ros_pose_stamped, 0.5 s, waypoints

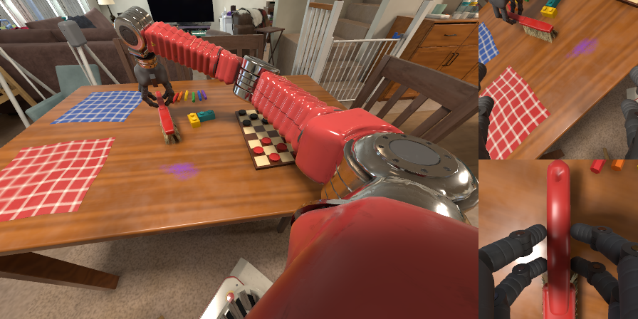R 753 -347 69, 32 -11 -94, -44 -90 -4, 21, tips 19 -18 145, 18 19 146, -18 19 146, -18 -18 146. L 431 38 294, 31 -71 -63, -93 -8 -36, 126, tips 18 74 147, 18 -74 147, -18 -74 147, -18 74 147. Camera 157 -64 361, 41 -55 -73, -80 -60 0
right_pose: {position: {x: 0.7530, y: -0.3468, z: 0.0692}, orientation: {x: 0.959, y: -0.225, z: 0.169, w: 0.018}}
right_gripper: {position: 0.0206}
right_thumb: {thumb_x: 0.0185, thumb_y: -0.0176, thumb_z: 0.1455}
right_index: {index_x: 0.0184, index_y: 0.0190, index_z: 0.1464}
right_middle: {middle_x: -0.0184, middle_y: 0.0185, middle_z: 0.1464}
right_ring: {ring_x: -0.0184, ring_y: -0.0181, ring_z: 0.1461}
left_pose: {position: {x: 0.4306, y: 0.0380, z: 0.2943}, orientation: {x: 0.612, y: -0.665, z: 0.404, w: 0.141}}
left_gripper: {position: 0.1261}
left_thumb: {thumb_x: 0.0184, thumb_y: 0.0740, thumb_z: 0.1466}
left_index: {index_x: 0.0184, index_y: -0.0741, index_z: 0.1465}
left_middle: {middle_x: -0.0184, middle_y: -0.0741, middle_z: 0.1465}
left_ring: {ring_x: -0.0184, ring_y: 0.0741, ring_z: 0.1465}

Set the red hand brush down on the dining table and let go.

right_pose: {position: {x: 0.7528, y: -0.3466, z: 0.0696}, orientation: {x: 0.959, y: -0.225, z: 0.169, w: 0.018}}
right_gripper: {position: 0.0571}
right_thumb: {thumb_x: 0.0185, thumb_y: -0.0377, thumb_z: 0.1461}
right_index: {index_x: 0.0184, index_y: 0.0374, index_z: 0.1462}
right_middle: {middle_x: -0.0184, middle_y: 0.0376, middle_z: 0.1461}
right_ring: {ring_x: -0.0184, ring_y: -0.0371, ring_z: 0.1459}
left_pose: {position: {x: 0.4305, y: 0.0381, z: 0.2944}, orientation: {x: 0.612, y: -0.665, z: 0.404, w: 0.141}}
